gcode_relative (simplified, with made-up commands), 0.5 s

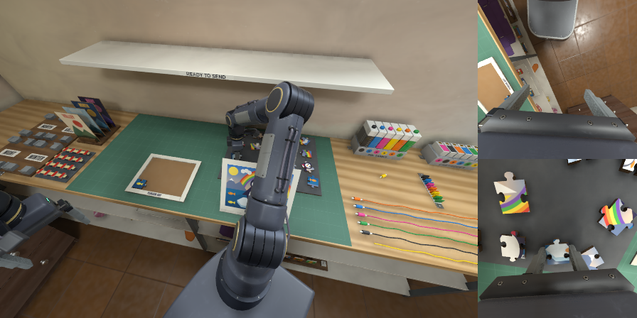R 384 -534 24, 0 0 -100, -66 76 0, 45. L 436 88 240, 0 0 -100, 0 100 0, 110. Base. Head -53 49. Camera 19 -64 674, 39 -53 -75, -80 -60 0

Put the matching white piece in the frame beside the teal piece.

T1 G91 G1 X1.0 Y1.8 Z8.9 A0.2 B0.2 C0.3 S34.8
